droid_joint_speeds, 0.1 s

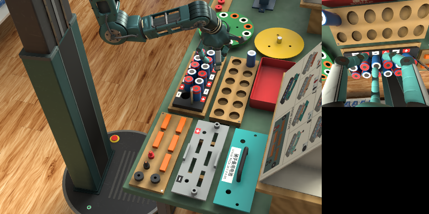R joints -10 0 106 24 -75 141, 420 101 104, 0 -1 -100, -66 -75 1, 41, tips 0 -29 152, 25 14 152, -25 14 152. Torso joints 803. Base. Camera 563 -1014 1114, -21 64 -74, 97 22 -8

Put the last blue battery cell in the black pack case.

[-0.27, 0.62, -0.83, -0.03, 0.24, -0.03, 0.72, 0.000, 0.000, 0.000, 0.000, 0.000, 0.000, 0.000, 0.000, 0.000, 0.000, 0.000, 0.000, 0.00]
